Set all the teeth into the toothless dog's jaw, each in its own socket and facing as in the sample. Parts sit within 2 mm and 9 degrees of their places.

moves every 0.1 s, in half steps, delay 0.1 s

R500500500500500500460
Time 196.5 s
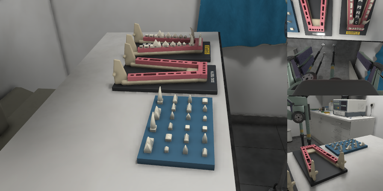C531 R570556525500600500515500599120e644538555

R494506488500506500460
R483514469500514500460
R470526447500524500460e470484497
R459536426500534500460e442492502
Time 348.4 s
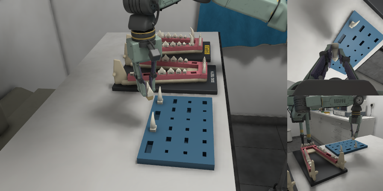C531 R497597432500600499588501548019e552545508

R502500636502428500500
R504502636500428500500
R505506634500430498500
R503510632502430498500
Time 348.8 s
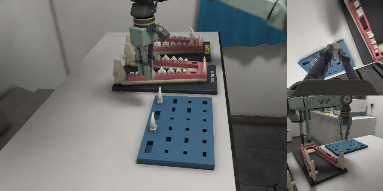C531 R498597456499600500558501581019e559548523

R501512616502438500500
R502516598502446500500
R501518568500462500500
R500520544500476500500
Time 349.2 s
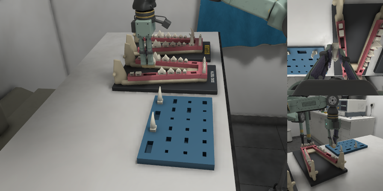C531 R499599483500600500513500599019e570554538

R501514522500488500500
hold
hold
hold
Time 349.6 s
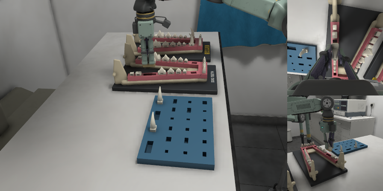C531 R499602487500600500506500600019e571556539

R500520498
R500540498
R500548498
R500540500
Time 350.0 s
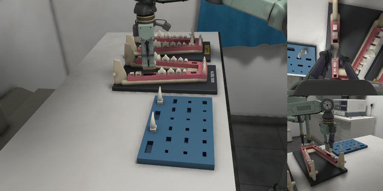C531 R499607486500600500506500600019e571559540

R500528500
R500522500
R500514500
R500510500
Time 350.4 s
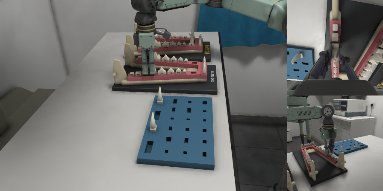C531 R499613487500600500506500600019e571561541

R500506500
hold
hold
R500500500500500500510
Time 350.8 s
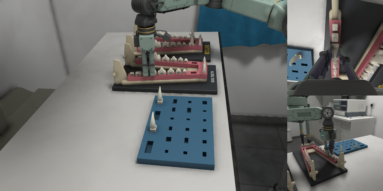C531 R499614487500600500506500600019e571561541

hold
hold
hold
R500488500
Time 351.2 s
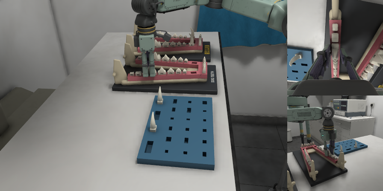C531 R499614486500600500506500600030e571561541

R500468500
R500438498500502500500
R502412494500506500500
R505414480500524500497
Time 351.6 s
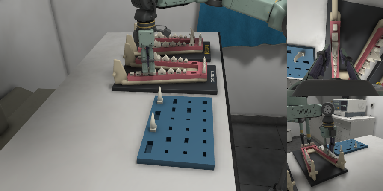C531 R499605486500600500507500600030e571556539

R508438460500552500500
R512466444500572498500e489456474
R512490442500576498500e489466476
R514502443500578500500
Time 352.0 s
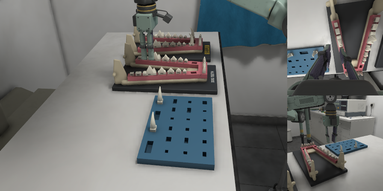C531 R501594478500600500543500590027e569547534

R512512440500578500500
R514516441500578500500
R514520441500578500500
R512524444500576500500
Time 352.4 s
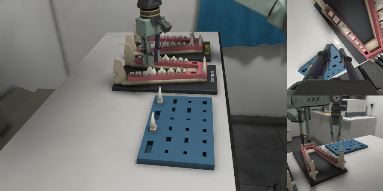C531 R504596466500600501584500554027e566543529

R512530442498578500500e479504477
R512532446498572500500e475520481
R512530454500564500500e479518483
R510530462500550500500e485508483
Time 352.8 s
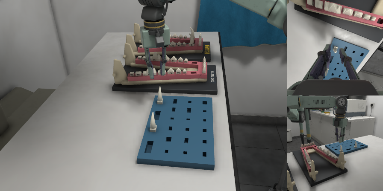C531 R506602454500600500600500503027e561545525

R505528474500534500500
R503520486500520500500
R500508494498510500500
hold
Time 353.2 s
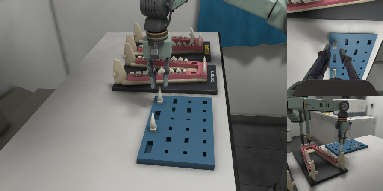C531 R507607449500600501598500481027e560545523

hold
hold
R500522500
R498544502500498500500
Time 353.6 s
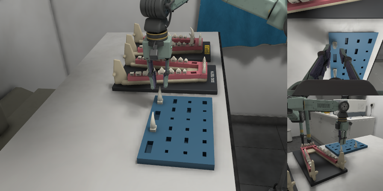C531 R507607449500600500598500480027e560546523

R498558502
R500554500
R502548500
R500536500500500502500
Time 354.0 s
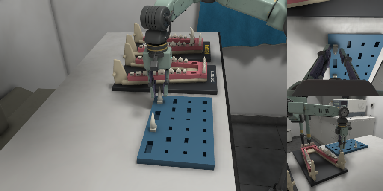C531 R507619449501600500598499481027e558551524

R500522500
R500512500500500500486
hold
hold
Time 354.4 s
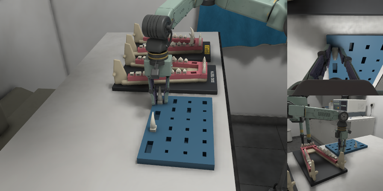C531 R507623450500600500598500481023e558553524

hold
hold
hold
R500496500500500500494
R500482500
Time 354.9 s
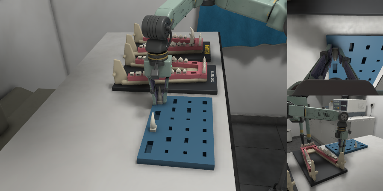C531 R507623450500600500598500481017e558553524

R500464500
R502438502500498500500
R510420512500492500500
R530426547500466500500
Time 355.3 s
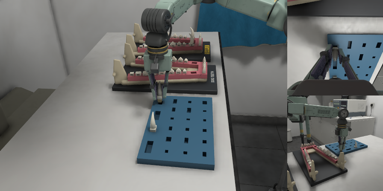C531 R507614450500600500598500482017e560547524

R555444582500440500500
R570462605500426500500
R574472609500422498500
R574480611502420498500
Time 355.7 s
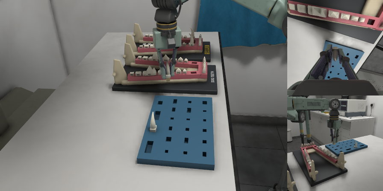C531 R519602467499600499597501524017e577547541

R574486611502418498500
R574490609502420498500
R572494609502420498500e616516557
R564500597502430498500e608510542
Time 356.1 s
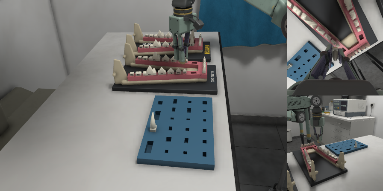C531 R534599489499600500569501573017e599553555

R557506582500440498500e599504530
R540514560500456498500e575496517
R525518537500472498500e548494508
R511514518502486498500
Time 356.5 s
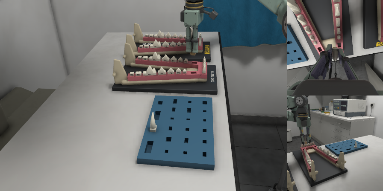C531 R544601504500600500537500593017e615553560

R504506506
hold
hold
R500520500
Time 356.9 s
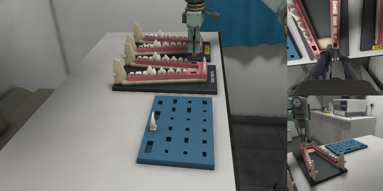C531 R545602506500600500533500594017e616553560

R500540502
R500546502
R500538502
R500528500500498502500
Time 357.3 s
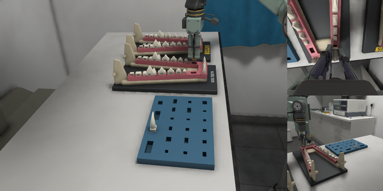C531 R545609506500600500533500594017e616557561

R500522500
R500516500500500500500
R500510500
R500506500
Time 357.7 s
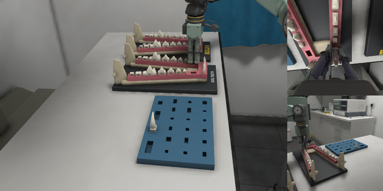C531 R545614506500600500532500595017e616559561

hold
hold
R500500500500500500510
hold
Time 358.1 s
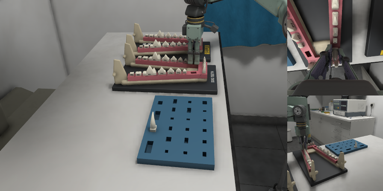C531 R545614506500600500533500595017e616559561

hold
hold
R500496500
R500476500
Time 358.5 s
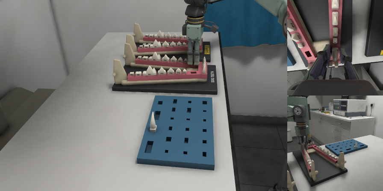C531 R545614506500600500532500595027e616559561

R500450500
R500418500
R498398496500502500500
R487396471500512500500
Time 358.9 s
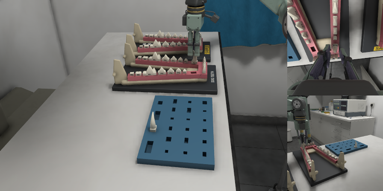C531 R545599506499600500533500594027e616552560

R472414441500526500500
R454446408500540498500e420424453
R445478388500548498500e396450448
R441502377500552500500e384476443
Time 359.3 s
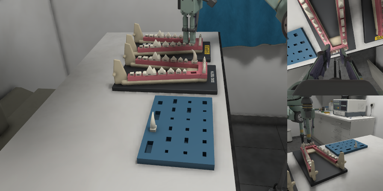C531 R537586489500600501556499583027e601539551

R441512377498554502500e380498439
R441518375498556502500e383504431
R441522379500554502500e387516425
R441528377500554500500e393518416
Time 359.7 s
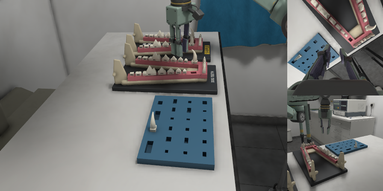C531 R525589464500600501583499556027e576539537

R441530377498554500500e406510408
R443532378498554502500e416512404
R441534379500554504500e418528401
R443540380500552502500e424532395
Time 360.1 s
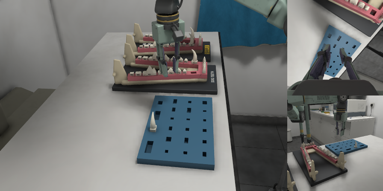C531 R513595439501600500598499520027e557542516

R445542386500550502500
R450542398500544502500
R457540414500538502500
R468538439498528502500
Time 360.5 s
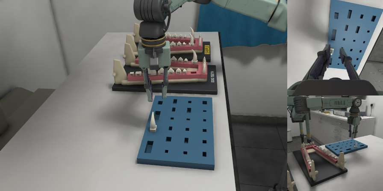C531 R503602420501600501600499492027e548545500

R481532463498518502500
R491520484
R496508494
R500504500500500502500
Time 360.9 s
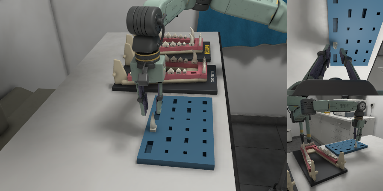C531 R500607413501600500598499481027e545548491

hold
hold
R500520500
R500542500
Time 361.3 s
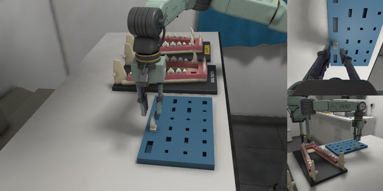C531 R500608413500600500598500481027e545549491

R500558500
R500556500
R500546500
R500534500
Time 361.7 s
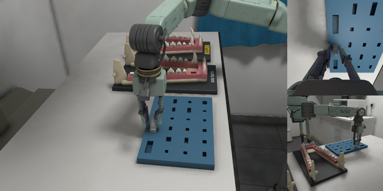C531 R500619413500600500598500481027e544553491

R500522500
R500512500500500500485
R500506500
hold
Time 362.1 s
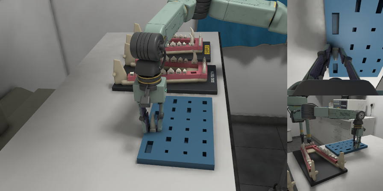C531 R500623413500600500598500481023e543556492

hold
hold
hold
R500496500500500500494
R500482500
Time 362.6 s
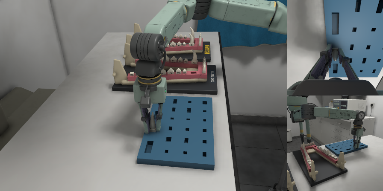C531 R500623413500600500598500481017e543556492

R500462500
R502438504500498500500
R507420514500490500500
R528428551500466500500
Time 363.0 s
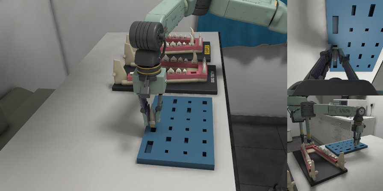C531 R500612414500600500599500483017e545550493

R550446590500440500500
R562466611500426498500
R563474615500422498500
R565482615502422498500
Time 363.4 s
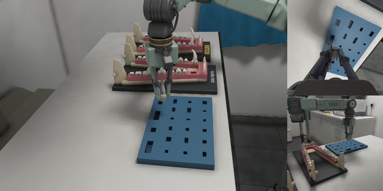C531 R510603431499600500597501524017e551547509

R567486619502420498500
R567488617502420498500
R567490617502418498500
R565494615500420498500
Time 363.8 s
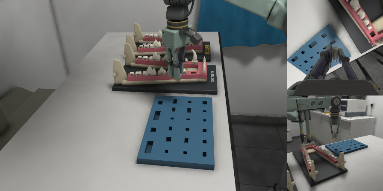C531 R524600455499600500569501573017e566549532

R563498615502422496500e601516584
R558504602502430498500e599512570
R551506586502440498500e592500554
R536514562500458498500e571496535
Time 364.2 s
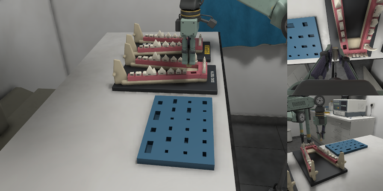C531 R538600479499600500518500598017e590554552

R522518539500472498500e549496522
R511514518
hold
hold
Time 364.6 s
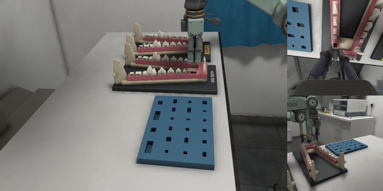C531 R541602484500600500506500600017e597554555

hold
R500518500500498500500
R500538500
R500546500
R502538500
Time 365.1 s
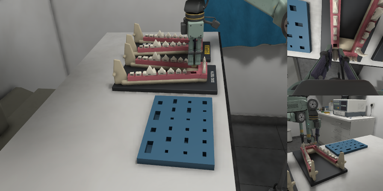C531 R541607484500600500505500600017e596557555

R502528500
R500520500
R500516500
R500512500
